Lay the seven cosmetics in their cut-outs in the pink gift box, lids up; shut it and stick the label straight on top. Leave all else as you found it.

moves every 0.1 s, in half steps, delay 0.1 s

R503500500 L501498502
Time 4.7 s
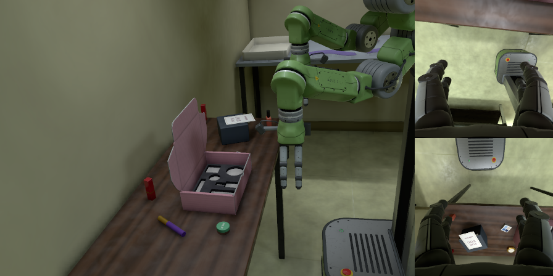C526 R569618564500600500477500403126t518426647i518574647m482574647r482426647e631583599 L542635470500600500522500597126t518574647i518426647m482426647r482574647e609590504

R503494500 L501494502
R501482502e500482500 L503482500e500484500
R501466502e500468500 L503466500e500468500
R503452500e500454500 L503450500e500454500
R503444500e500448500 L501444502e500450500
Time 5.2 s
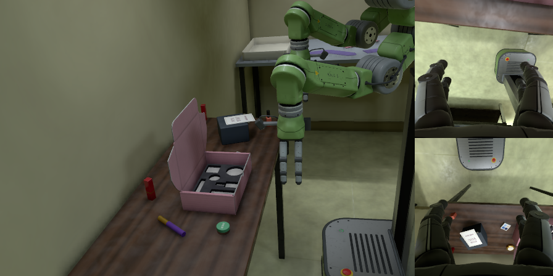C526 R569612563500600500477500403126t518426647i518574647m482574647r482426647e631577599 L542628470500600500522500597126t518574647i518426647m482426647r482574647e609584504

R501448502e500450500 L501446502e500450500
R501452502e500454500 L501452502e500454500
R503454500e500456500 L503454500e500456500
R503456500e500456500 L503456500e500456500
R503460500e500460500 L503458500e500458500
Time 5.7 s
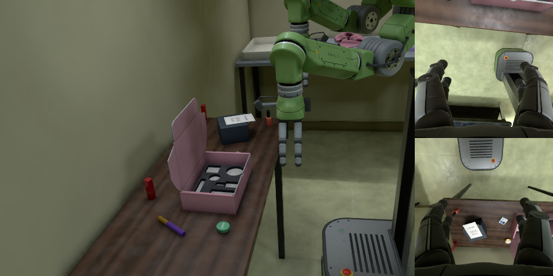C526 R569599563500600500477500403126t518426647i518574647m482574647r482426647e631564599 L542616470500600500522500597126t518574647i518426647m482426647r482574647e609572504

R501468502e500468500 L503468500e501464502
R501480502e503480500 L501482502e503476500
Le500492500
hold
R503500500e503500500 Le503500500
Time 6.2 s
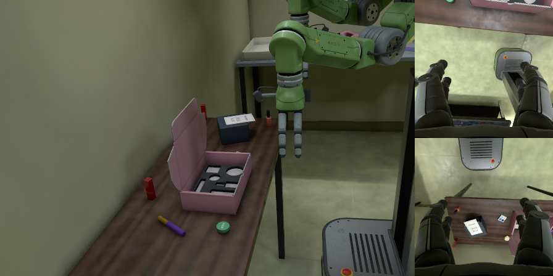C526 R569595564500600500477500403126t518426647i518574647m482574647r482426647e631560599 L542612470500600500522500597126t518574647i518426647m482426647r482574647e609567504

hold
hold
Re500498500 Le499510498
Re500496500 Le496520498
Re500496500 Le495524497
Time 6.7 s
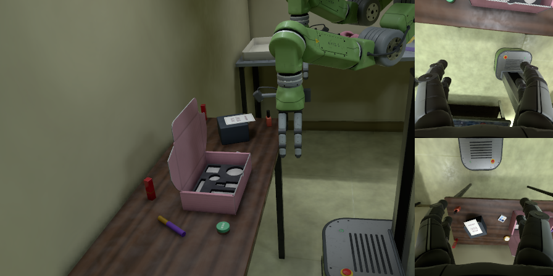C526 R569595563500600500477500403126t518426647i518574647m482574647r482426647e631559599 L542612470500600500522500597126t518574647i518426647m482426647r482574647e609568504

hold
L503498500
hold
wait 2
B500501499
B498505495
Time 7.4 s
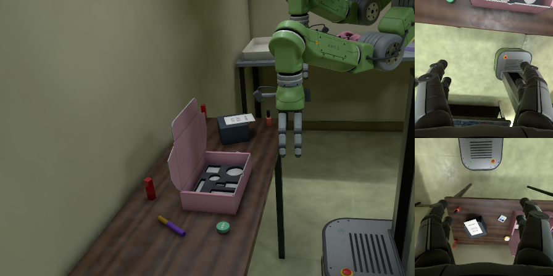C526 R569595563500600500477500403126t518426647i518574647m482574647r482426647e631559599 L542612470500600500522500597126t518574647i518426647m482426647r482574647e609570503

B495511490
B493519484
B491526478
B489532472
B486537466
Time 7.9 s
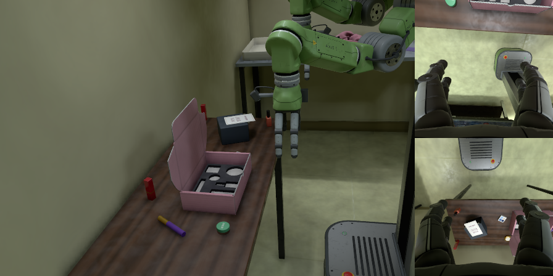C526 R571595559500600500472500404126t518426647i518574647m482574647r482426647e636559589 L539611468500600500528500596126t518574647i518426647m482426647r482574647e607570495

B485543462
B483548457
B482552454
B481556450
B480560447
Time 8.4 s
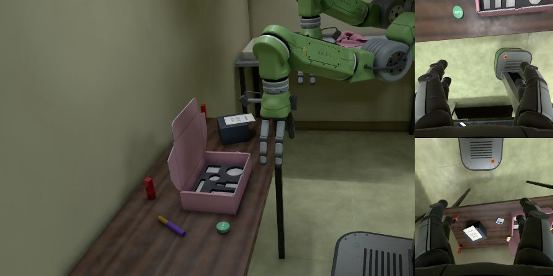C526 R575595545500600500458500409126t518426647i518574647m482574647r482426647e644559564 L530612459500600500542500591126t518574647i518426647m482426647r482574647e601570476

B479563444
B479565443
B479566442
B478567441
B477567440
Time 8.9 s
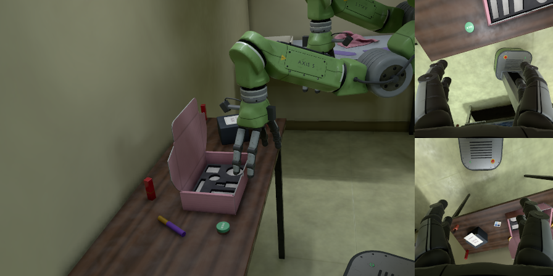C526 R576595525500600500441500419126t518426647i518574647m482574647r482426647e648559529 L515612449500600500559500581126t518574647i518426647m482426647r482574647e587570452

B478566442
B479564444
B480562445
B480559447
B481556451
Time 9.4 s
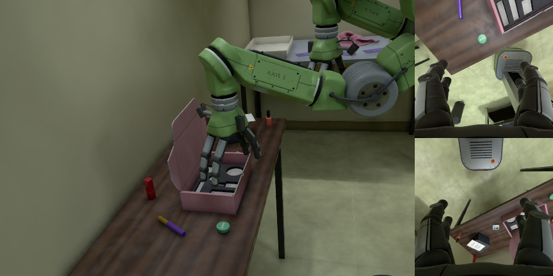C526 R574595504500600500426500433126t518426647i518574647m482574647r482426647e645559495 L498612443500600500574500567126t518574647i518426647m482426647r482574647e570570431

B482551455
B484547459
B486541463
B487536468
B489529473
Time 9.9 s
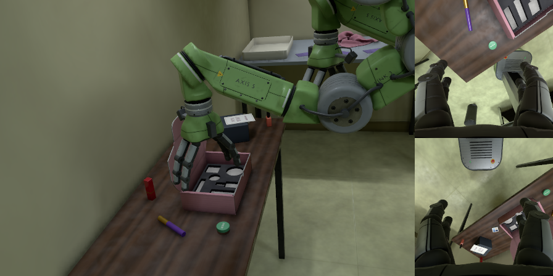C526 R569595490500600500416500445126t518426647i518574647m482574647r482426647e639559472 L485612441500600500584500555126t518574647i518426647m482426647r482574647e556570419

B491523479
B494517485
B496510491
hold
hold
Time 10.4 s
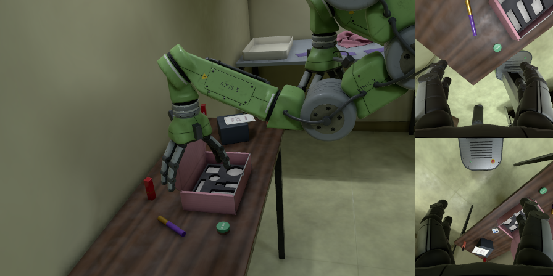C526 R567595485500600500413500450126t518426647i518574647m482574647r482426647e636559464 L480612441500600500587500550126t518574647i518426647m482426647r482574647e550570415

L494496505t500499500i500501500m500501500r500499500
L478494508501500502500t500493500i500507500m500507500r500493500
L452492511504500502500t500488500i500512500m500512500r500488500
L430490516505500503500t500489500i500511500m500511500r500489500
L411486523509500505500t500491500i500511500m500511500r500489500
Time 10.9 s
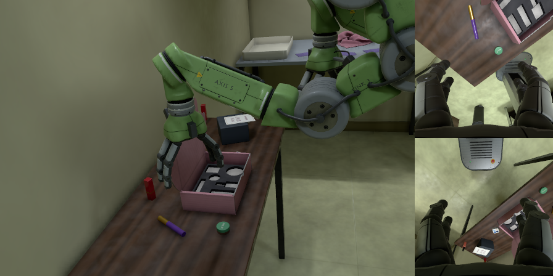C526 R567595486500600500413500450126t518426647i518574647m482574647r482426647e636559464 L474611443499600501587500550113t518565647i518435647m482435647r482565647e542569418

L399482528509500505500t500494500i500511500m500511500r500489500
L394480532509500508500t500495500i500511500m500511500r500489500
L394482537509500508500t500495500i500511500m500511500r500489500
L401494547510500510500t500493500i500511500m500511500r500489500e418490526
L411506559512500508500t500492500i500504500m500504500r500496500e427494528
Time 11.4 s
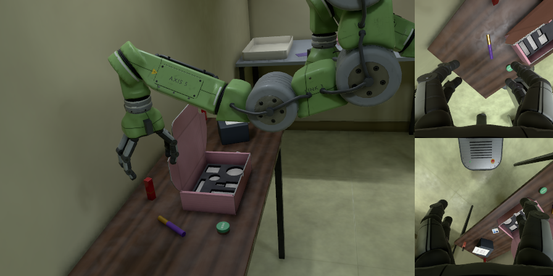C526 R567595485500600500413500450126t518426647i518574647m482574647r482426647e636559464 L447607452496600509587499550088t518555647i518451647m482451647r482549647e519564425

L434526574513500510500t500492500i500505500m500505500r500495500
L458542588513498510500t500492500
L486558594512498511500t500496500i500513499m500513499r500487499
L507564595510500510500t500502500i500501500m500501500r500499500
L518568591509500508500t500498500
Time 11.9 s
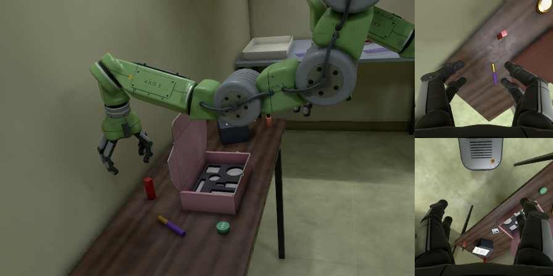C526 R567595485500600500413500450126t518426647i518574647m482574647r482426647e636560464 L434617473490598518586500550067t518544647i518462647m482462647r482538647e512566432

L521566589511500507500
L519560580511500507500
L517552569509500505500
L512538550507500505500
L510524531
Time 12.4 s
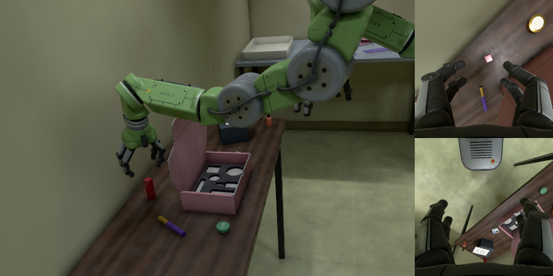C526 R567595485500600500413500450126t518426647i518574647m482574647r482426647e636560464 L437633493486596525586500550069t518542647i518458647m482458647r482542647e514570439

L509508514
L507500505
hold
hold
hold
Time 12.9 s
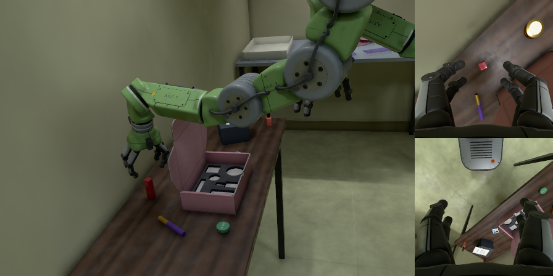C526 R567595485500600500413500450126t518426647i518574647m482574647r482426647e636560464 L438635496485595526586500550069t518542647i518458647m482458647r482542647e514570440

hold
L504498499
hold
L504496499
hold
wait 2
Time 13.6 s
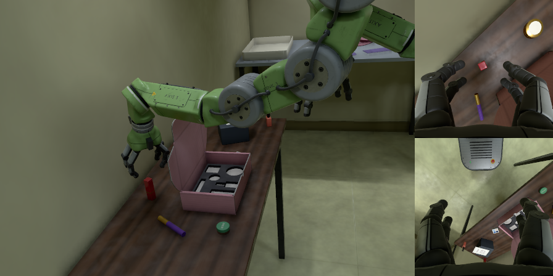C526 R567595485500600500413500450126t518426647i518574647m482574647r482426647e636560464 L438635496485595526586500550069t518542647i518458647m482458647r482542647e514570439

Lt500512500i500488500m500511500r500489500
hold
hold
hold
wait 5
L503498495500504500500
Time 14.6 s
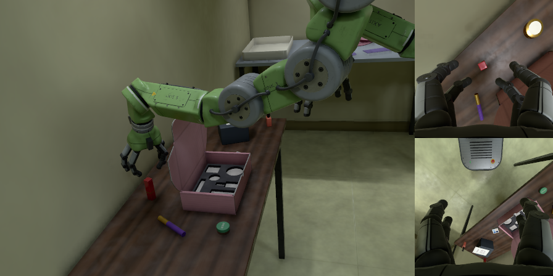C526 R567595485500600500413500450126t518426647i518574647m482574647r482426647e636560464 L438635496485595526586500550092t518554647i518446647m482468647r482532647e514570439

L503496487500508500500
L501496476498512501500
L501494466497518500500
L501494453496526498500
L499492444494532499500
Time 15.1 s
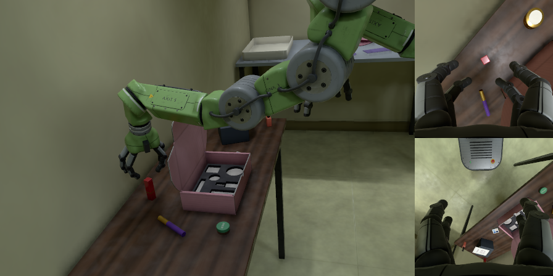C526 R567595485500600500413500450126t518426647i518574647m482574647r482426647e636560464 L438634489489596526592501538092t518554647i518446647m482468647r482532647e514571436

L498494437494536499500
L500492436496538498500
L500492433496540498500
L499492432497540500500
L500494433497540500500
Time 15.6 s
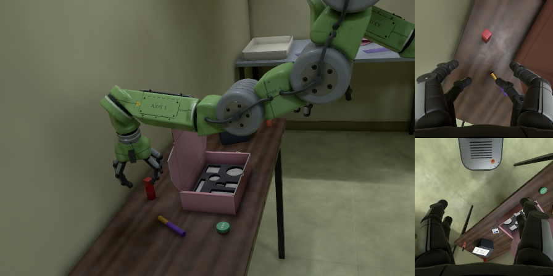C526 R567595485500600500413500450126t518426647i518574647m482574647r482426647e636560464 L438633473498597525600501504092t518554647i518446647m482468647r482532647e512570430

L501494435499540498500
L508494437499540498500
L514496437500540497500
L522500441500540497500
L527502445502540499500
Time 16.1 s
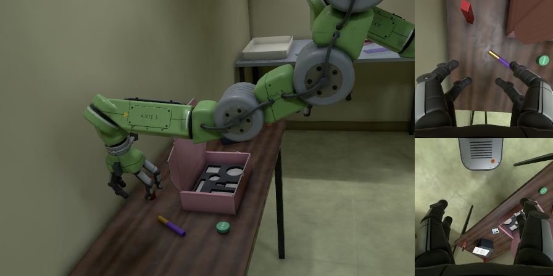C526 R567595485500600500413500450126t518426647i518574647m482574647r482426647e636560464 L440632457508597524595500469092t518554647i518446647m482468647r482532647e510570424

L535502448502540499500
L543504452503538497500e516516482
L544504456503538497500e519516482
L544506459503536497500e519514485
L538506467503530497500e516508487
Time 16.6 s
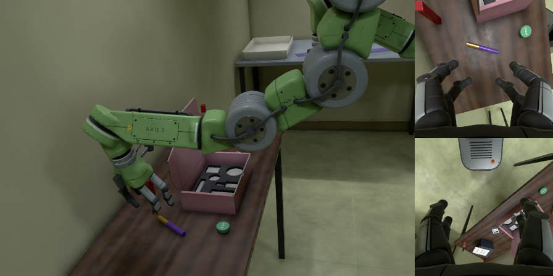C526 R567595485500600500413500450126t518426647i518574647m482574647r482426647e636560464 L450633444517596522579500439092t518554647i518446647m482468647r482532647e516574419

L531504472503522497500e512506490
L520502481503516497500e507504492
L514502489502510499500e502502496
L508500494e500500500
Le500500500
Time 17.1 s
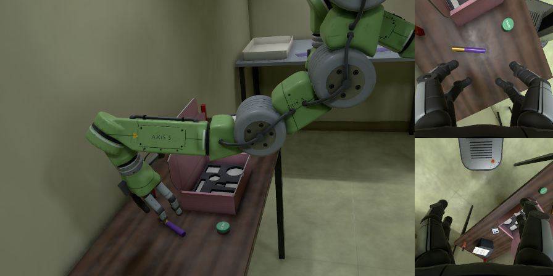C526 R567595485500600500413500450126t518426647i518574647m482574647r482426647e636560464 L455635440521595522570501429092t518554647i518446647m482468647r482532647e518575417

hold
L503498500
hold
B505497503
B515490510
B528482518
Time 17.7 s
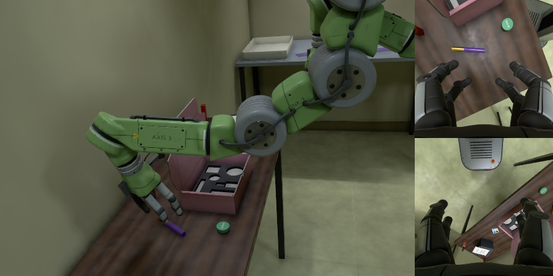C526 R566595486500600500414500449126t518426647i518574647m482574647r482426647e635560467 L454635440521595523571501430092t518554647i518446647m482468647r482532647e518575419

B538475525
B546470530
B552467533
B556465536
B556464537
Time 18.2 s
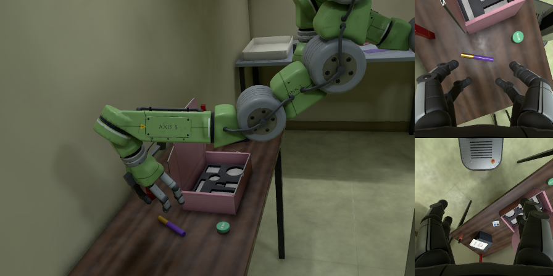C526 R560595511500600500420500440126t518426647i518574647m482574647r482426647e631560498 L454634453518595524578501438092t518554647i518446647m482468647r482532647e520575437

L499500496 B554466536
B549469532
B542473528
B533478522
B523485515
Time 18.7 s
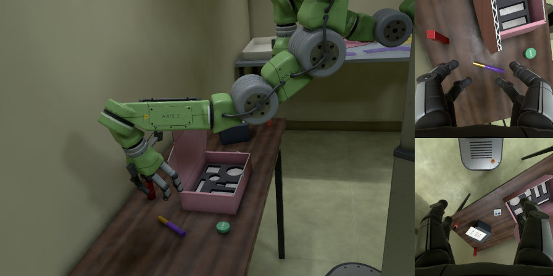C526 R551595534500600500427500432126t518426647i518574647m482574647r482426647e623560528 L452635464516595526585500447092t518554647i518446647m482468647r482532647e519575455

B512492508
hold
hold
hold
hold
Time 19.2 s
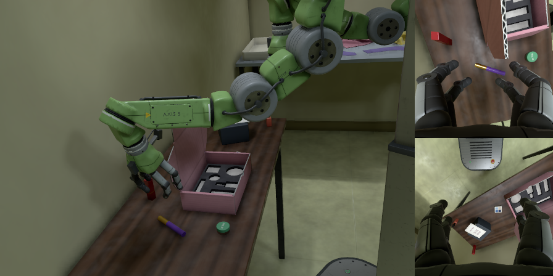C526 R550595534500600500428500431126t518426647i518574647m482574647r482426647e622560531 L452634464515595527585501448092t518554647i518446647m482468647r482532647e519575457

hold
hold
hold
hold
hold
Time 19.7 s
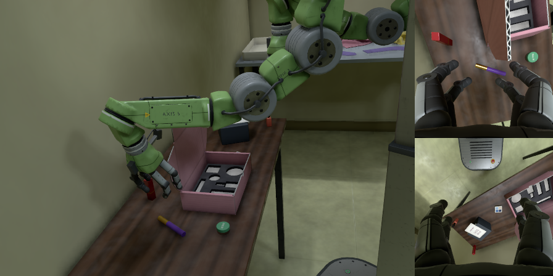C526 R550595536500600500428500431126t518426647i518574647m482574647r482426647e621560531 L451635465516595526585500448092t518554647i518446647m482468647r482532647e519575458

hold
L494496502t500492500i500503500m500489500r500511500
L484492508t500491500i500509500
L467486514t500492500i500511500
L454484522t500495500i500504500
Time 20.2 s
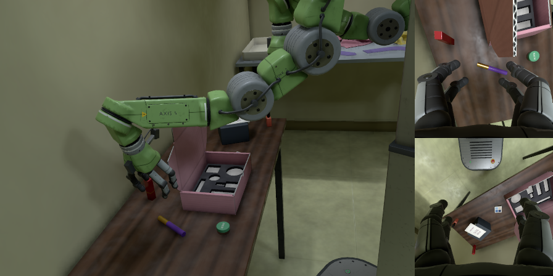C526 R550595536500600500428500431126t518426647i518574647m482574647r482426647e621560531 L448633466516595526585500448077t518546647i518453647m482459647r482541647e515573458

L448488544t500497500i500505500
L453494569t500496499i500505499m500506499r500494499
L467502589500502500500t500499500i500502500m500499500r500501500
L480506596i500501500m500499500r500501500
L490508586t500501500
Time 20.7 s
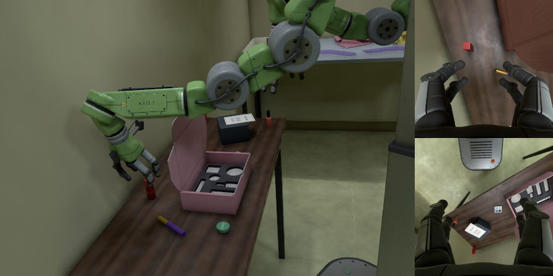C526 R549595535500600500428500431126t518426647i518574647m482574647r482426647e622560531 L437633484517595526585499447069t518542647i518457647m482459647r482541647e504568465

L493506568
L495504545
L499502527
L500500513
hold
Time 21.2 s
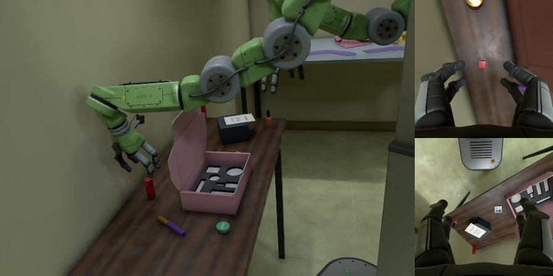C526 R550595535500600500428500431126t518426647i518574647m482574647r482426647e622560531 L435635495516595526585500447069t518543647i518458647m482458647r482542647e501566469

hold
L504498499500502500500
hold
hold
Lt500511500i500490500m500509500r500491500
Li500488500m500511500r500489500
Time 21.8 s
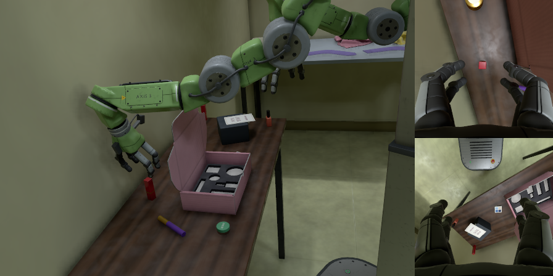C526 R550595536500600500428500431126t518426647i518574647m482574647r482426647e622560531 L435635495517595526584500446073t518545647i518456647m482459647r482541647e501566469

hold
hold
hold
Lt500501500
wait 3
L503502503
L504510505
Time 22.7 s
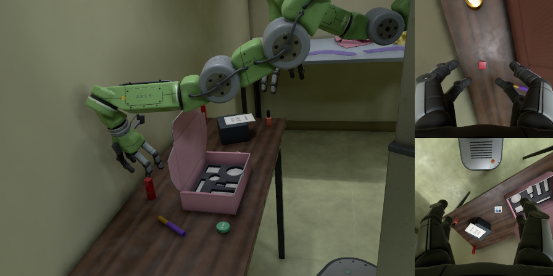C526 R550595536500600500428500431126t518426647i518574647m482574647r482426647e622560531 L435635495517595526584500446092t518554647i518446647m482469647r482531647e501566470

L503520507
L505530509501502502500
L506540513
L510548515500502500500
L510544515
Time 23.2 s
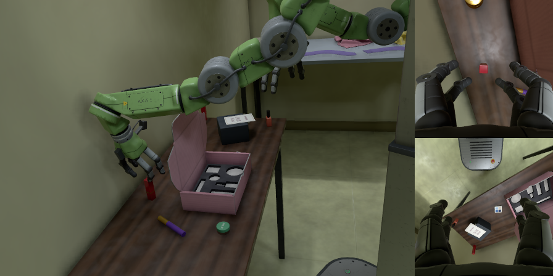C526 R550595536500600500428500431126t518426647i518574647m482574647r482426647e622560531 L436643497517595526584500445092t518554647i518446647m482469647r482531647e500567471

L510538512
L508532509500500503500
L505522506
L507516505
L507512505
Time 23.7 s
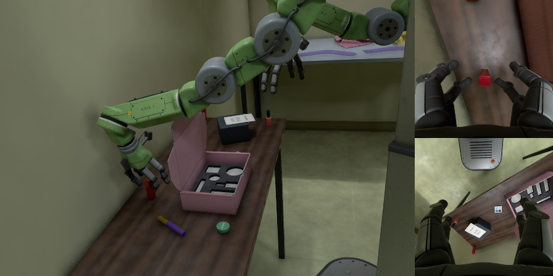C526 R550595536500600500428500431126t518426647i518574647m482574647r482426647e622560531 L437652500517595526584500445092t518554647i518446647m482469647r482531647e499568472

L505508503
L503504500
L503500500
hold
hold
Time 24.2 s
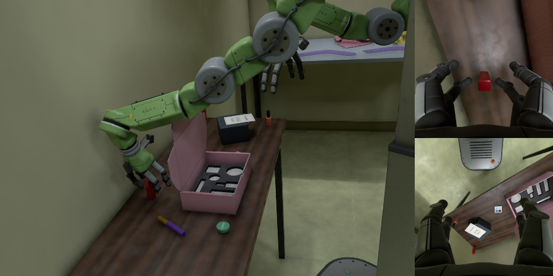C526 R550595536500600500428500431126t518426647i518574647m482574647r482426647e622560531 L438654501517595526584500445092t518554647i518446647m482469647r482531647e499568473

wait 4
Lm500506501r500494501
hold
Lm500506501r500494501
Lm500507500r500493500
Lm500508500r500492500
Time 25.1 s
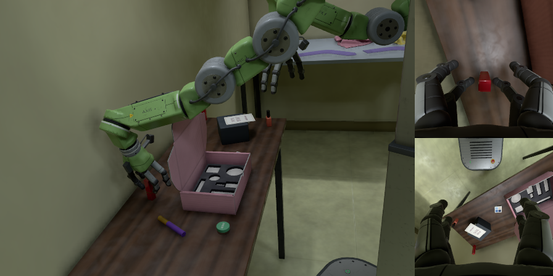C526 R550595536500600500428500431126t518426647i518574647m482574647r482426647e622560531 L438654501517595526584500445092t518554647i518446647m482475648r482524648e499568473

Lm500508499r500492499
Lm500508499r500492499
Lm500507499r500494499
Lr500495499
Lm500508498r500492498
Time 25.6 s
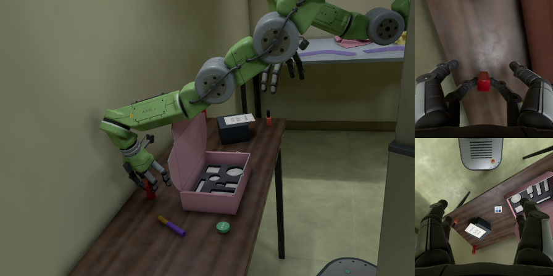C526 R550595536500600500428500431126t518426647i518574647m482574647r482426647e622560531 L438654501517595526584500445092t518554647i518446647m482484648r482516648e499568473

Lm500509498r500491498
Lm500510497r500491498
Lm500511496r500490497
L503494500m500511496r500489496
L502488499
L499478498
L499470493500498500500
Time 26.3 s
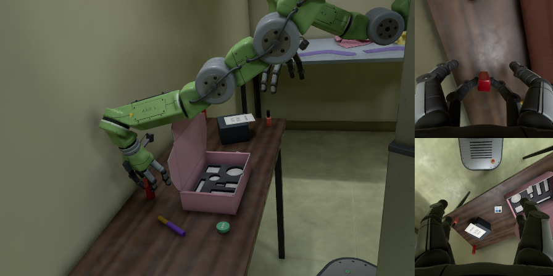C526 R550595536500600500428500431126t518426647i518574647m482574647r482426647e622560531 L437652501517595526584500445092t518554647i518446647m482485648r482516648e500568472

L503470462
L508478424
L509486397
L512492387
L515496385497498500500e515514455
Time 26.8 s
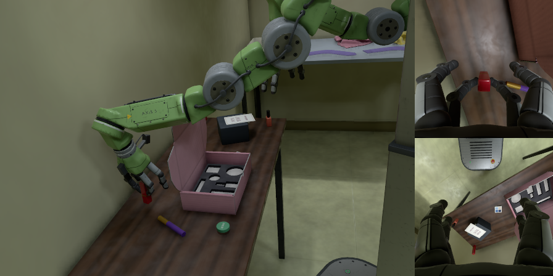C526 R550595535500600500428500431126t518426647i518574647m482574647r482426647e622560531 L438647482516595526584501446092t518554647i518446647m482485648r482516648e504570464

L519500387493496501500e521518460
L523500389487492503500e531522465
L527502390481488505500
L533504391475484510500
L535504394470482511500
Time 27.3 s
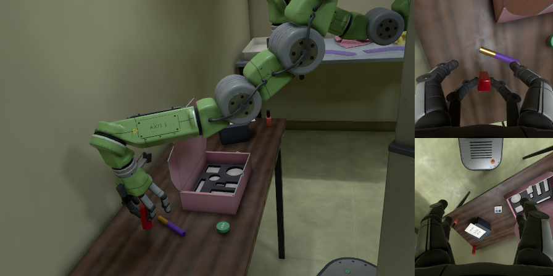C526 R550595536500600500428500431126t518426647i518574647m482574647r482426647e622560531 L443648452510598516588498453092t518554647i518446647m482485648r482516648e513576455

L537506400469480512500
L535508407469480515500
L533516419473482514500
L528522436474484513500
L518526468475490510500
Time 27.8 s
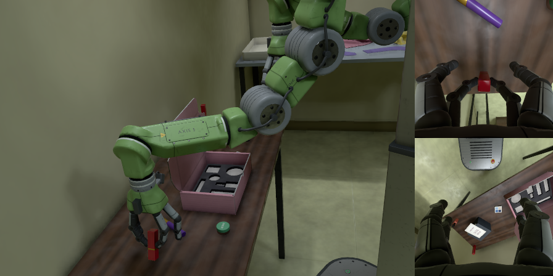C526 R550595535500600500428500431126t518426647i518574647m482574647r482426647e621560531 L451652429498600492595499469092t518554647i518446647m482485648r482516648e527584454

L510528497475496510500
L507524518475500510500
L509518524479500506500
L510514525496500501500
L509512524515500496500
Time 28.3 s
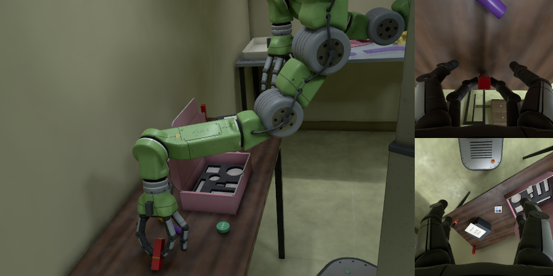C526 R550595536500600500428500431126t518426647i518574647m482574647r482426647e621560531 L453657431493597476596500471092t518554647i518446647m482485647r482516648e533587458

L508514519523500494500
L505514516525500493500
L506516513523500494500
L506514511521500494500
L505510506515500496500
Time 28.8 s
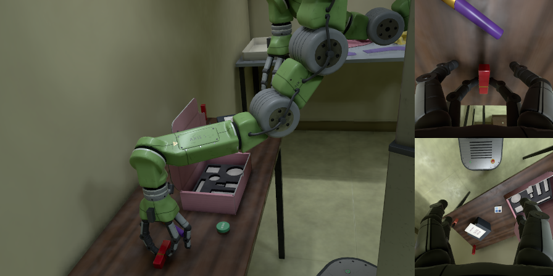C526 R549595535500600500428500431126t518426647i518574647m482574647r482426647e621560531 L454662436499600495596500471092t518554647i518446647m482485647r482516648e530586456

L504504502510500497500
hold
L503502500
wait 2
Lm500494500r500507501
Lm500495499r500512503
